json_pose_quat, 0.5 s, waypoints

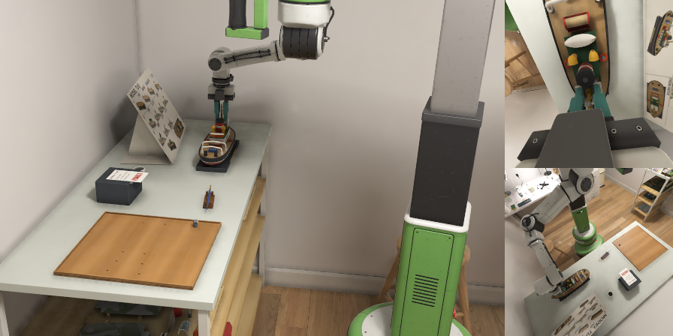R 749 -389 981, 0 0 -100, 97 24 0, 20. Base. Camera -148 1606 1692, 33 -86 -39, -93 -37 2
{"arm": {"position": [0.749, -0.389, 0.981], "rotation": [0.000, -0.616, -0.787, 0.000], "gripper": 0.020}, "base": [0.000, 0.000, 0.000]}

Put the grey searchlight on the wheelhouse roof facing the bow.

{"arm": {"position": [0.749, -0.381, 1.055], "rotation": [-0.001, -0.620, -0.784, 0.000]}}
